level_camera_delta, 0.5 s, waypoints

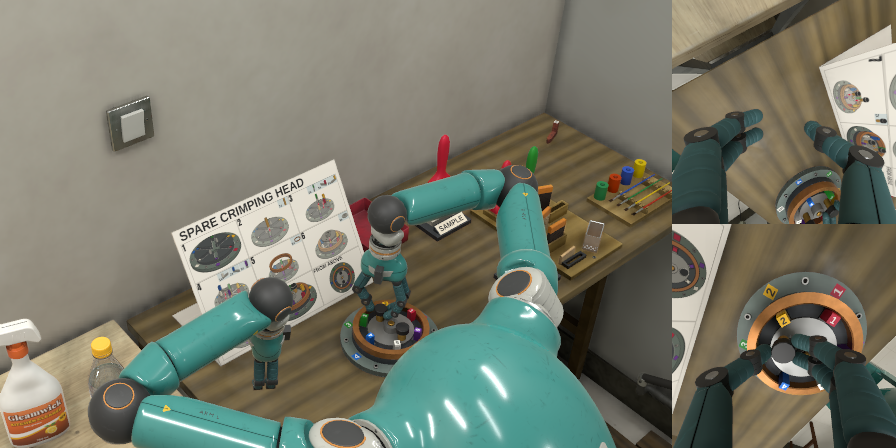R 114 1303 1363, 0 100 0, 95 0 -30, 21, tips 0 -22 146, 12 16 146, -12 16 147. L -113 1274 1179, -11 95 28, -14 -29 95, 45, tips 0 31 145, 12 -31 146, -12 -31 146. Base. Camera 2172, 1 63 78, 100 -2 0

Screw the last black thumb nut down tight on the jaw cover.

R500499500500627500481t500533483i500478490m500476488 L500500500499502500501t500500500i500499500m500500500 B500500500
